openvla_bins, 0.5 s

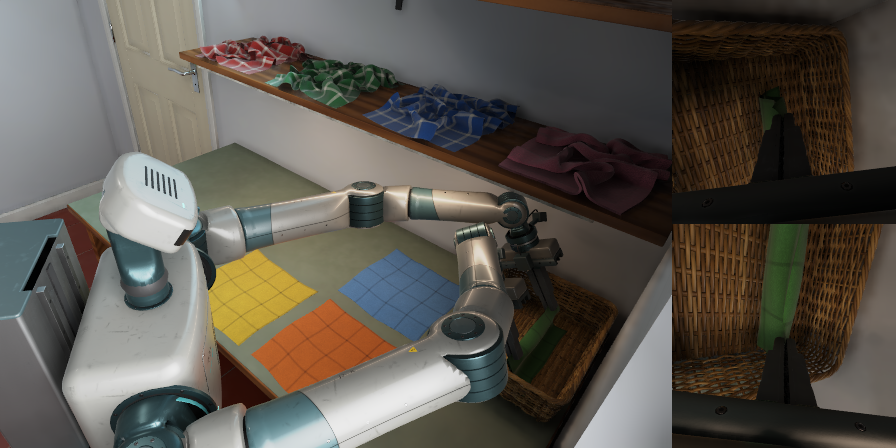R 380 273 971, 37 91 17, 63 -12 -77, 2. L 514 192 1094, 44 87 22, 63 -13 -77, 2. Base. Camera 1647, 4 -81 -58

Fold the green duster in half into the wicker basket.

122 131 136 132 126 131 0 122 131 137 131 125 132 0 128 128 128
